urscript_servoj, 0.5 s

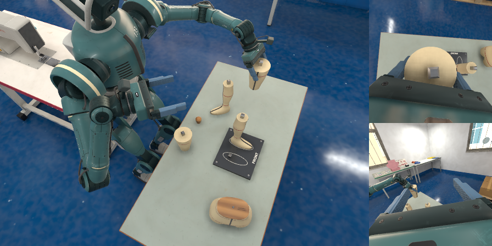R joints 38 40 5 141 -108 71 9, 409 -156 648, 71 70 -7, 71 -70 10, 110. L joints 53 55 -45 100 -122 75 24, 572 309 362, 53 -9 -84, -17 -99 0, 90. Torso joints 394. Base. Camera 662 -525 1175, -29 46 -84, 89 45 -6
servoj([0.6577, 0.6922, 0.0936, 2.4579, -1.8825, 1.2322, 0.1529]) # right
rq_move(0) # right
servoj([0.9186, 0.9604, -0.7912, 1.7405, -2.1290, 1.3160, 0.4231]) # left
rq_move(45) # left
set_torso([0.394])
set_base([0.000, 0.000, 0.0000])

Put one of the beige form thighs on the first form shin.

servoj([0.6577, 0.6925, 0.0942, 2.4582, -1.8816, 1.2323, 0.1530]) # right
servoj([1.0666, 0.7303, -0.8605, 1.7984, -2.3754, 1.6732, 0.9469]) # left
rq_move(67) # left
